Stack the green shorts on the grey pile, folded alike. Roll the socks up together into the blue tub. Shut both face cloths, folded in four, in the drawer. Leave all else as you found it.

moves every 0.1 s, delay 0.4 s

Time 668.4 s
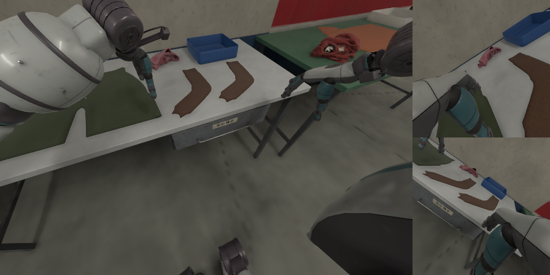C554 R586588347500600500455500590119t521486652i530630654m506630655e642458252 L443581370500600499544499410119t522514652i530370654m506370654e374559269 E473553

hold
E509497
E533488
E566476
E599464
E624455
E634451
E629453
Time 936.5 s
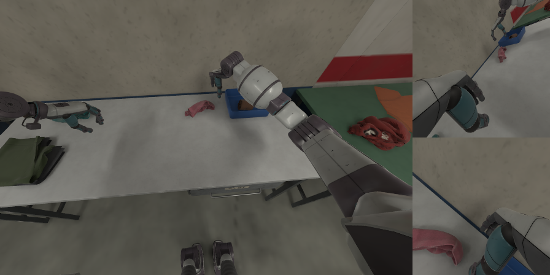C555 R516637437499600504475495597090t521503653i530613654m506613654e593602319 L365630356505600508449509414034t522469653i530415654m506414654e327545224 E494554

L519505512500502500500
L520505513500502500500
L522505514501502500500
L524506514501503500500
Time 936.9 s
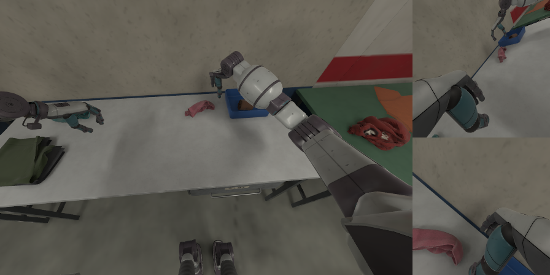C555 R516637437499600504475495597090t521503653i530613654m506613654e593602319 L366630357505600508449509415034t522469653i530415654m506414654e328545225 E494554

L526507516500503499500
L529508518500503499500e506500528
L533509520501503500500e507500530
L536508522501503500500e509501533
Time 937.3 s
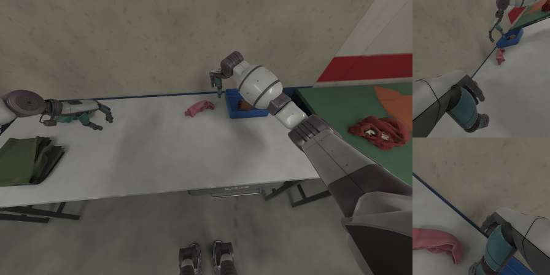C555 R516637437499600504475495597090t521503653i530613654m506613654e593602319 L373632361505600508447509416034t522469653i530415654m506414654e328546233 E494554

L538510523500504500500e511503537
L540509525501504499500e513504538
L542511526501504499500e516505540
L543510527501504500500e518505540
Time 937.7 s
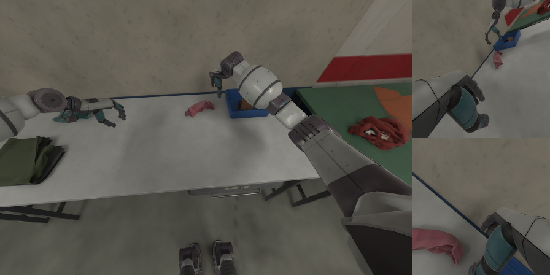C555 R516637437499600505475495597090t521503653i530613654m506613654e593602319 L387635370506599508443510419034t522469653i530415654m506414654e331546245 E494554

L543511527501505500500e520506541
L544513526501505500500e522508540
L542510526501504499500e523508538
L541508526502504499500
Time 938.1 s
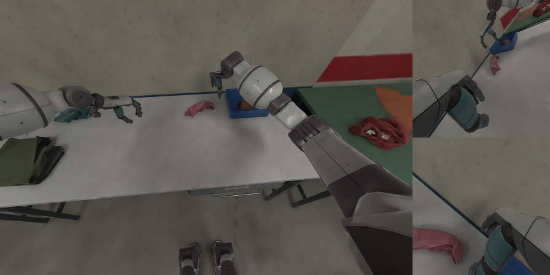C555 R516637436499600504475496597090t521503653i530613654m506613654e593602319 L405640380508599508438511422034t522469653i530415654m506414654e337548261 E494554

L538511523501504500500
L536510522501503500500
L533508521501503500500e523507527
L531508519501503500500e522507525
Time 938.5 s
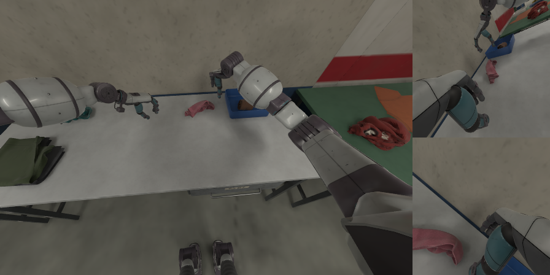C555 R516637437499600505475495597090t521503653i530613654m506613654e593602319 L423644391509599508433512427034t522469653i530415654m506414654e346551278 E494554

L528507517501503499500e520508521
L525507515501502499500e519509518
L522505514501502500500
L520505512501502500500
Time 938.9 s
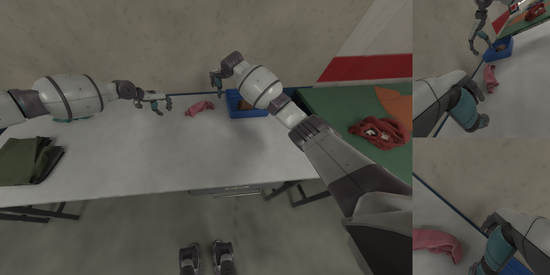C555 R516637437499600504475495597090t521503653i530613654m506613654e593602319 L439649401509599508429513431034t522469653i530415654m506414654e357555292 E494554

L518505511501502500500
L516504510
L510502507
hold
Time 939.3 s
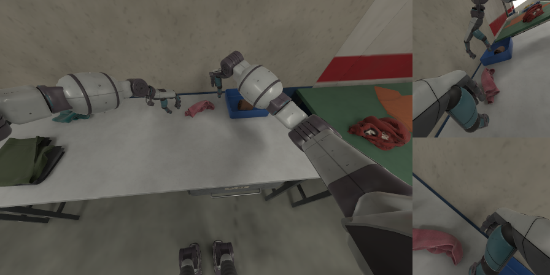C555 R516637437499600505475495597090t521503653i530613654m506613654e593602319 L451651408510599509427514433034t522469653i530415654m506414654e365559300 E494554

hold
hold
L500500500500498500500t500504500i500496500m500496500
L501500501499495500500t500506500i500494500m500494500
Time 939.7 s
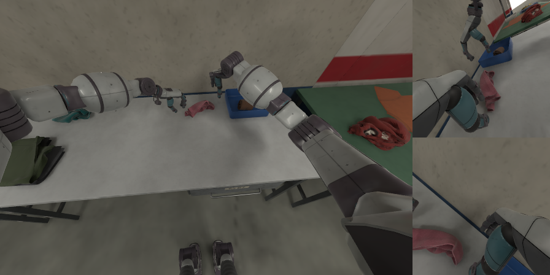C555 R516637437499600504475495597090t521503653i530613654m506613654e593602319 L457653411511599509425514435034t522469653i530415654m506414654e371562304 E494554

L502500502499492500500e504481507
L502501501499491500500
L502500501500491500500
L501501501499490501500
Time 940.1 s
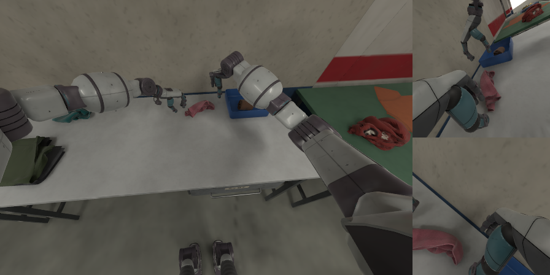C555 R516637437499600504475495597090t521503653i530613654m506613654e593602319 L457653412511599509426514435034t522469653i530415654m506414654e371561305 E494554

L502501501498488501500e507486507
L504502502498486501500e502503501
L504504502499485501500
L503504503499484501500
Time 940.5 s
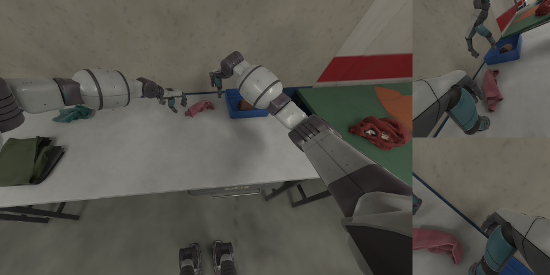C555 R516637437499600504475495597090t521503653i530613654m506613654e593602319 L458653412509599509435513425046t521475653i530409655m506409654e373553307 E494554

L503503505499482500500
L504505504499482500500
L505507503499482501500
L505507504499482501500e511513506
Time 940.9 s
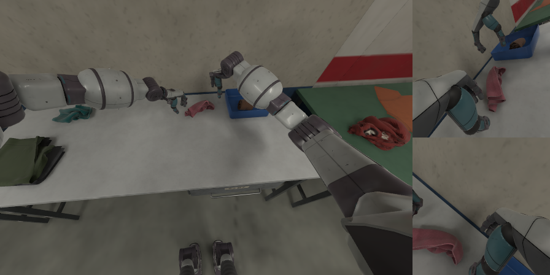C555 R516637437499600504475495597090t521503653i530613654m506613654e593602319 L459654413507599508448510415046t521475653i530409655m506408654e374553308 E494554

L505507504499482501500
L505507503499483501500
L504508502499485501500
L504509502498486501500
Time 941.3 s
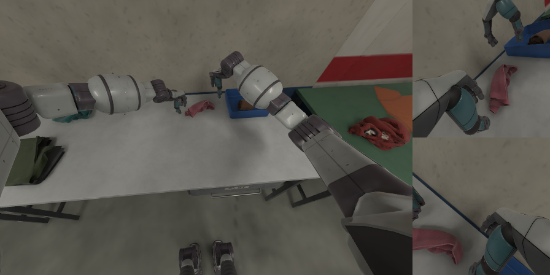C555 R516637437499600504475495597090t521503653i530613654m506613654e593602319 L460657415504600507475508403046t521475653i530409655m506408654e376561309 E494554

L504511502498489501500
L504511503498491501500e514506507
L503514502499492500500e513506506
L503514502499493500500
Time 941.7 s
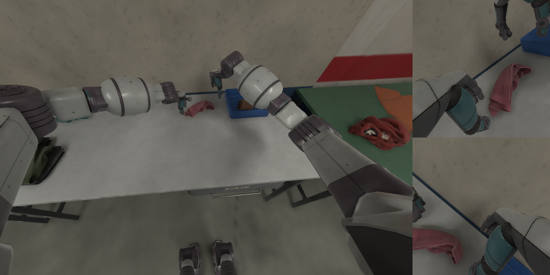C555 R516637436499600504475495597090t521503653i530613654m506613654e593602319 L462659416501600506500506400046t521475653i530409655m506408654e381566311 E494554

L502514501499495500500
L502511501499496500500
L501507501499497500500
hold
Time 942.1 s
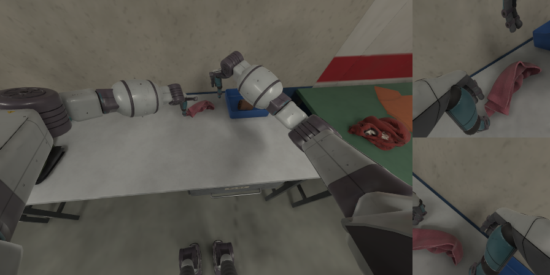C555 R516637437499600504475495597090t521503653i530613654m506613654e593602319 L464664417500600504515504401046t521475653i530409655m506408654e387569314 E494554

hold
hold
L500502500
L500505500
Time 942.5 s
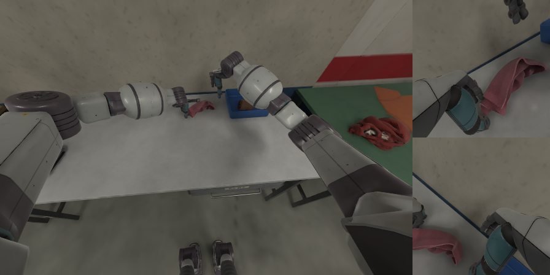C555 R516637437499600504475495597090t521503653i530613654m506613654e593602319 L464669417500600502521502402046t521475653i530409655m506408654e391573315 E494554

L500506500
L500504500
L500502500
hold
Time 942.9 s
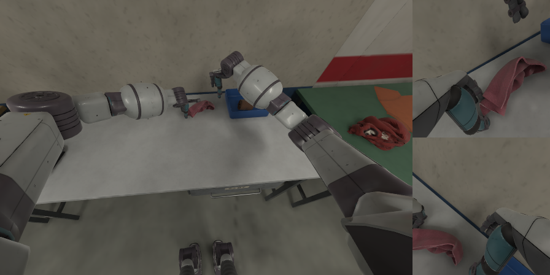C555 R516637437499600504475495597090t521503653i530613654m506613654e593602319 L465670417500600502522502402046t521475653i530409655m506408654e391573315 E494554

hold
L500503501
hold
hold
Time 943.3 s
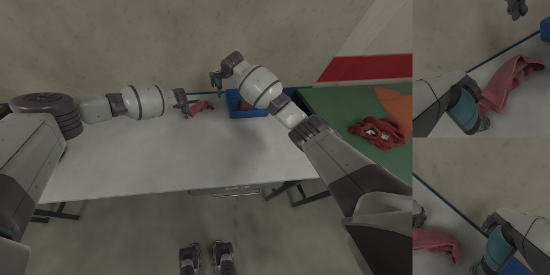C555 R516637437499600504475495597090t521503653i530613654m506613654e593602319 L465671417500600502522502402046t521475653i530409655m506408654e392574315 E494554

Lt500497500i500501500m500502500
Lt500494500i500505500m500505500
L499502500
Li500505500m500505500
Lt501495500i500505500m500505500
Li500505500m500505500
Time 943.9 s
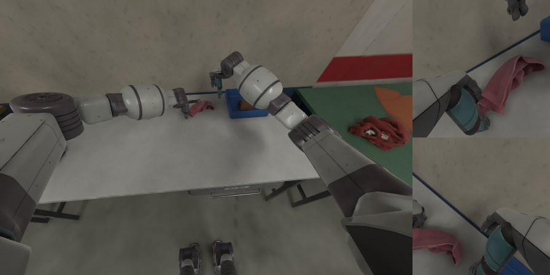C555 R516637437499600504475495597090t521503653i530613654m506613654e593602319 L465671417500600501521501402046t521475653i530409655m506409654e392574316 E494554

Lt500495500i500505500m500505500
Lt500495500i500505500m500505500
Lt500494500i500505500m500505500
Lt500494500i500505500m500505500
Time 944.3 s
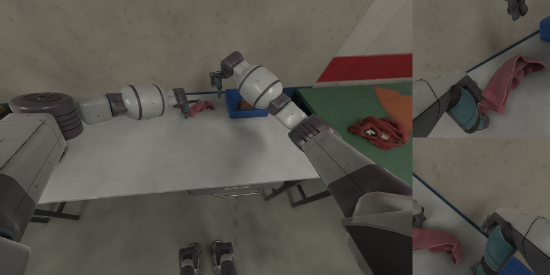C555 R516637437499600504475495597090t521503653i530613654m506613654e593602319 L465671417500600501521501402036t521472653i530416655m506415654e392574316 E494554

L499502501t500493500i500505500m500505500
Lt500493500i500505500m500505500
Lt500493499i500505500m500505500
Lt500492499i500506500m500505500
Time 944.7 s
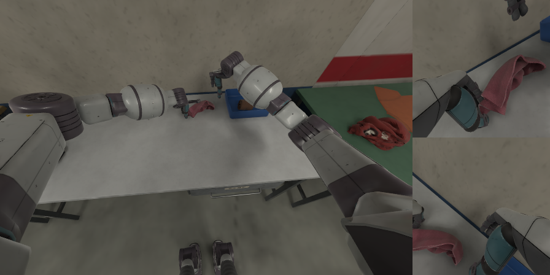C555 R516637437499600504475495597090t521503653i530613654m506613654e593602319 L465671417500600501521501402028t521469654i530421655m506421654e392574316 E494554

Lt500493500i500506500m500505500
Lt500494500i500506500m500505500
Lt500493500i500507500m500505500
Lt500492499i500508499m500505500
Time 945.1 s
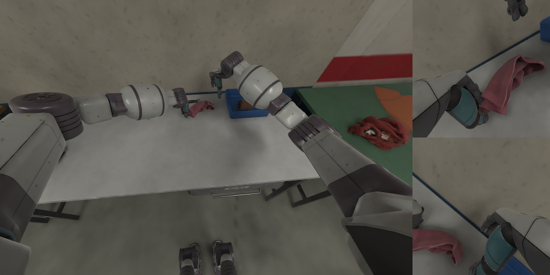C555 R516637437499600504475495597090t521503653i530613654m506613654e593602319 L465671417500600501521501402014t521463654i530428655m506428655e392574315 E494554

Lt500491499m500505500
Lt501494498i500505498m500501499
Lt502480494i499514495m500505497
Lt504466487i498523490m501509495
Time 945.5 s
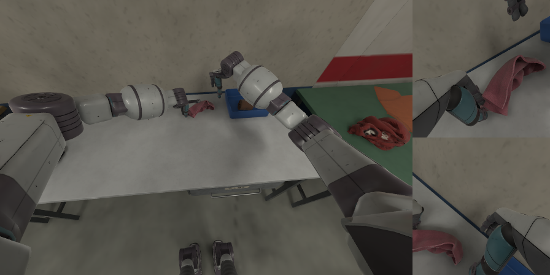C555 R516637437499600504475495597090t521503653i530613654m506613654e593602319 L465671417500600502521501402005t521458654i530432656m506433655e391574315 E494554

Lt505456480i497528486m501511494
Lt506458481
Li497529486
Lt506461482
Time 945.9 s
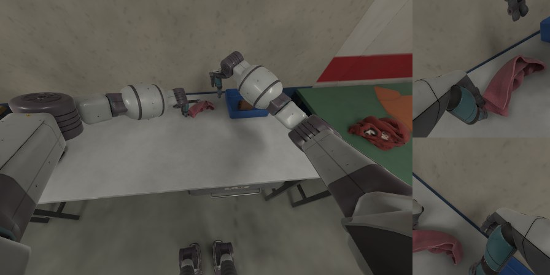C555 R516637437499600504475495597090t521503653i530613654m506613654e593602319 L465671417500600502522502402000t521457655i530436655m506439654e391574315 E494554

L500503500
hold
hold
hold
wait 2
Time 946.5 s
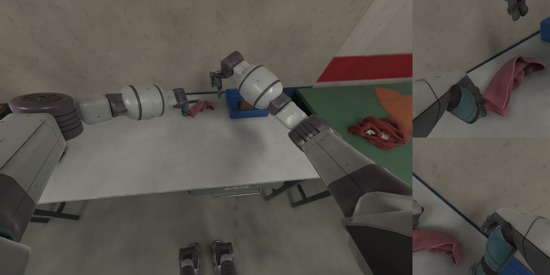C555 R516637437499600504475495597090t521503653i530613654m506613654e593602319 L465671417500600502522502402000t520453654i531435656m507444651e391574315 E494554

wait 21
L500496500
L500491499
L500484499501500501500
L500479498
L500475497501501500500e491485499
L499474496501501500500e491484499
L499475497e492486499
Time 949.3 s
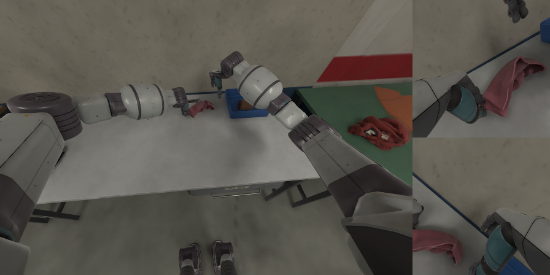C555 R516637436499600504475495597090t521503653i530613654m506613654e593602319 L465669417500600502522502402000t520453654i531435656m507444651e391573315 E494554

L500478498501500501500e494488499
L500482499
L499486499
L500493499
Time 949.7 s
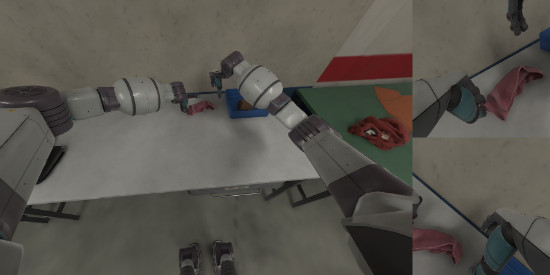C555 R516637437499600504475495597090t521503653i530613654m506613654e593602319 L464659416499600504521504402000t520453654i531435656m507444651e387568315 E494554

hold
hold
L499500500500501500500
hold
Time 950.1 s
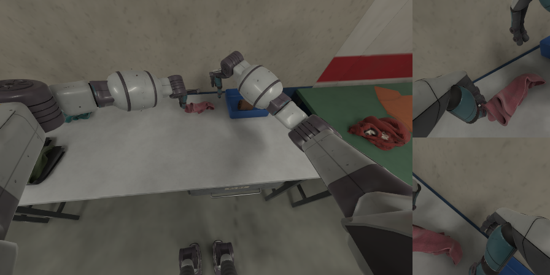C555 R516637437499600504475495597090t521503653i530613654m506613654e593602319 L464651415499600505521506402000t520453654i531435656m507444651e385564314 E494554

hold
Rt500502500i500499500 L500499500
R502500497499500501500t500505500i500495500m500496500 L500493499
R504499494499500503500t500509500i500492500m500493500 L499486497
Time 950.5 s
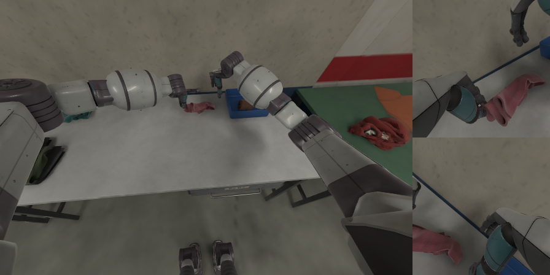C555 R516637437499600504475495597090t521503653i530613654m506613654e593602319 L464650415499600505521505402000t520453654i531435656m507444651e385563314 E494554

R505498493499500504500t500510500i500490500m500490500 L499482496501500500500
R504498492498499504500t500505500i500494500m500489500 L499481495501501500500e493489497
R503497491498499504500t500504500i500494500m500495500 L498480494501501500500e492487497
R504497490498499504500t500504500i500496500m500496500 L497477494501501500500e491487496
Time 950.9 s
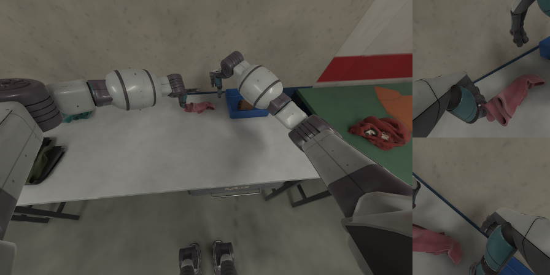C555 R516637436498600504475496597087t521505653i530611654m506612654e593602319 L464649415499600505520505402000t520453654i531435656m507444651e384563314 E494554

R505499488497499505500m500498500 L497476493501501500500e490488495
R505496488497499505500t500502500i500498500 L497472492501501500500e489486494
R506496486497500506500t500509500i500493500m500496500 L495470491501501500500e488485493
R506497484497500507500t500500501i500499500m500499500 L494469489501501500500e487484492
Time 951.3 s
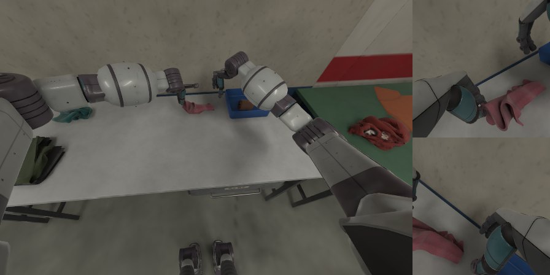C555 R518636433492600502474496596068t522513653i530602654m506601654e597604316 L463640413499600507519507402000t520453654i531435656m507444651e381558312 E494554

R505498482497499507500t500499500i500501500 L493467487501501501500e485484490
R505496482497499507500t500497500 L493464486502501501500e485483489
R506497481496499508500m500501500 L492464485502501500500e484482487
R505498479496499508500 L491465484502502500500e483483486
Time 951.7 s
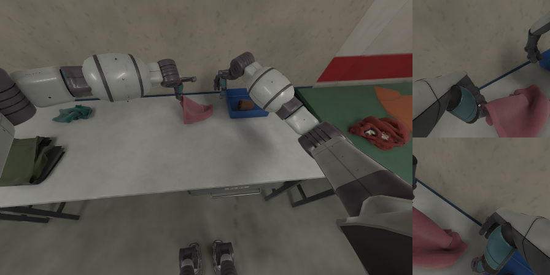C555 R520634427485599498473498596059t522518653i530597654m506598654e602605313 L462629410499600509518509402000t520453654i531435656m507444651e376553310 E494554

R505498477496499509500 L490465483502502500500e483483485
R503498477496499510500 L490465481501502500500
R499497477496499512500 L489464480502503500500
R494498475495499513500 L488467479502504501500
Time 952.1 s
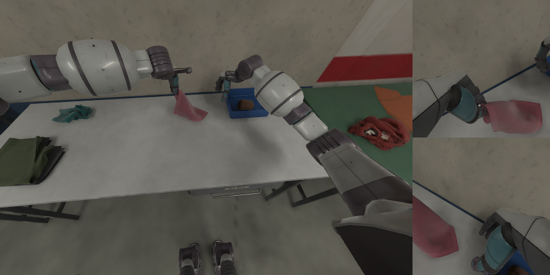C555 R521633419474596494472499596060t522517653i530598654m506598654e608608307 L458614404498599512517512402000t520453654i531434656m507444651e369545305 E494554

R488500473495499512500 L487470479502505500500e480487477
R484498474496499512500 L486471479502505500500e480486475
R481500475496499511500 L486473478502504500500e481489475
R480500476496499510500 L487475479502503500500e481492475
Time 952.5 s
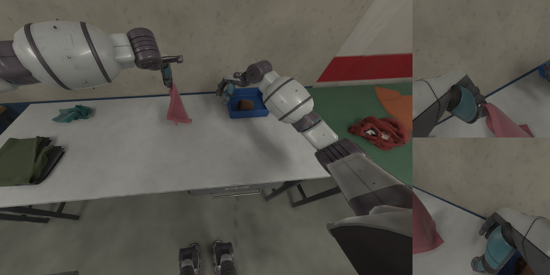C555 R522631410463592489471500596060t521517653i530598654m506598654e615611299 L454600398499599515514515402000t520453653i531434656m507444651e361539297 E494554

R479501476496499510500 L487478480502503500500e483494476
R479499478497499509500 L487480481502503500500e486493477
R479500480497499508500 L488482483502503500500
R480500481497499508500 L489484484501503500500
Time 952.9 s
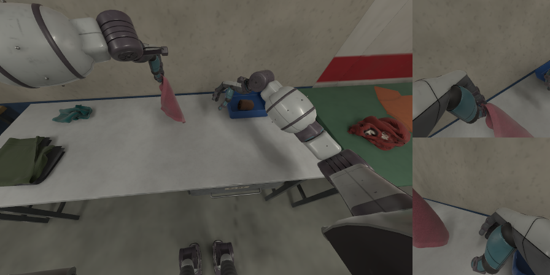C555 R515630397446582483470500595060t522517653i530598654m506598654e617617292 L448586388499598520507520402000t520452653i531434656m507444651e352534287 E494554

R482502483498500507500 L491488485501502500500
R484500485498500506500 L491487487501502500500
R485500486498499505500 L492488487501502500500
R486501487498499505500 L493490489501502500500
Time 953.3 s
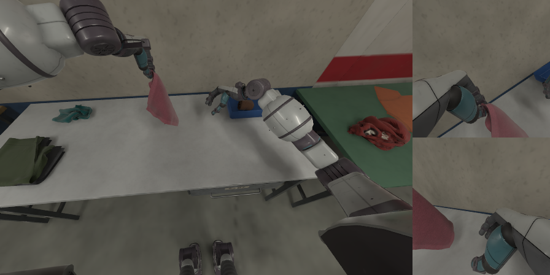C555 R505630388436573478469500595060t522517653i530598654m506598654e616622286 L442577380500597524502524403000t520452653i531434656m507444651e345531276 E494554

R491500492 L495495493
L498498498
hold
hold
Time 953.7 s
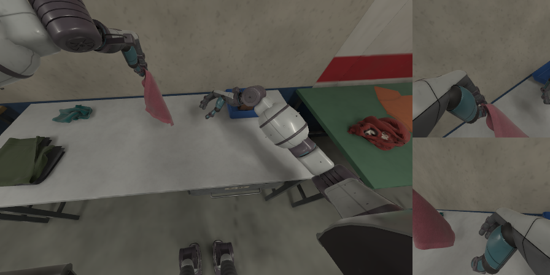C555 R499630381430567476468500595060t521517653i530598654m506598654e613627282 L439572374501597525500525403000t520452653i531434656m507444651e341531269 E494554

hold
hold
hold
hold
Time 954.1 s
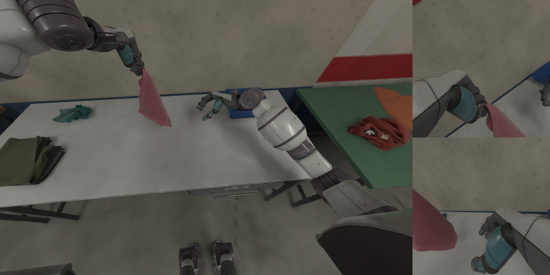C555 R496630379428565475468500595060t521517653i530598654m506598654e613628281 L437570372501597526498526403000t520452653i531434656m507444651e340531266 E494554

hold
hold
hold
hold
